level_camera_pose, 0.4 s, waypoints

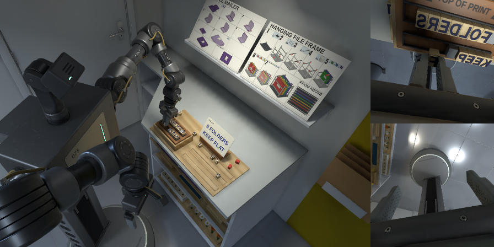R -110 789 373, 0 100 0, -33 0 -94, 110. L -76 1108 1030, -17 97 -14, 63 0 -78, 15. Camera 1223, 2 73 68, 100 -3 0
R472697343500600500467500406110 L481777508483597486563500422015

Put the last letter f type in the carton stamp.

L481782507483598486563500422010
